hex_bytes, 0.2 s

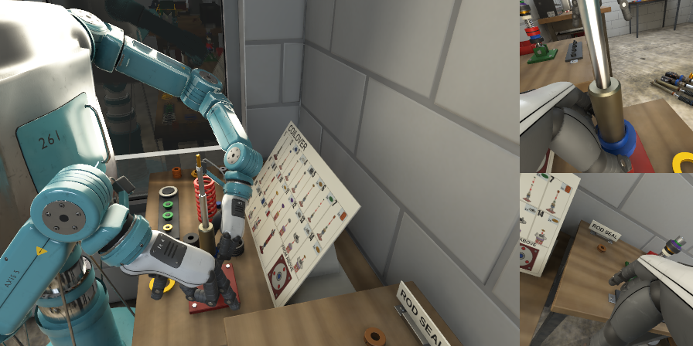R -95 409 328, 2 99 14, 99 0 -16, 72, tips 15 -12 123, 16 105 124, 6 44 74. L -107 527 534, -49 85 -20, -37 0 93, 35, tips 15 -12 124, 15 -80 126, 7 -44 73. Base. Camera 1329, 0 51 86, 100 0 0

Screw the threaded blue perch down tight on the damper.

8008008008008008004108008008008008008008008008008008008007EA800823CD98077757D380C87C7CE8007FF7EC800800800
